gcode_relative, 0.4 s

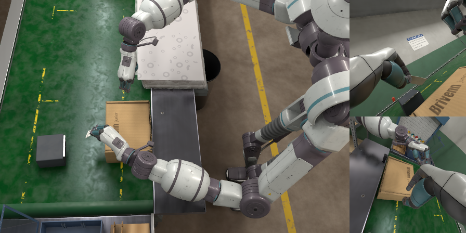R 733 -145 207, -1 -3 -100, 32 95 -3, 13, tips 22 35 153, 23 82 155, 8 55 93. L 868 83 188, 68 -45 -58, -48 31 -82, 0, tips 23 -51 151, 25 -66 153, 9 -56 79. Base. Camera 692 777 1480, -10 -51 -85, -100 5 8

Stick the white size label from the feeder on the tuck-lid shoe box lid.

T1 G91 G1 X7.0 Y36.5 Z-16.0 A0.0 B0.0 C0.0 S1.0
T1 M100 (thumb) 0.1 3.2 0.1
T1 M100 (index) 1.0 -4.8 0.1
T2 G91 G1 X-90.8 Y-28.3 Z-6.5 A-2.4 B-1.2 C0.1 S0.0
T2 M100 (thumb) 0.4 -4.9 -3.1
T2 M100 (index) 2.0 6.5 -4.4
